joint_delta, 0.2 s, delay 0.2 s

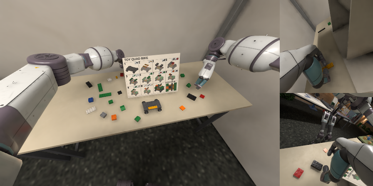R joints 118 48 -103 72 124 -98 -125, 723 -356 127, 0 -1 -100, -85 53 -1, 26, tips 24 26 133, 25 90 135, 9 55 93. L joints 107 29 -100 54 122 -44 -54, 928 146 -1, 1 -1 -100, -46 89 -1, 2, tips 24 -41 133, 27 -72 135, 8 -55 91. Torso joints 419. Base. Head 6 51. Camera 218 8 605, 63 7 -77, 11 -99 0

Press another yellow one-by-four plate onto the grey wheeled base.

Rt500500500i500500500m499500500 L513506498509498493509498t500495498i500505498m500500496 B500500500
